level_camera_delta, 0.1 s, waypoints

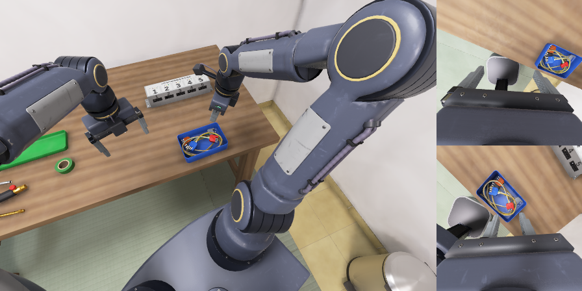R -9 509 459, -24 96 14, 28 -7 96, 43. L -264 478 324, 0 100 0, 76 0 65, 110. Base. Head -40 57. Camera 1530, 0 84 54, 100 0 0

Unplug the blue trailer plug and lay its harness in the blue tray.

done
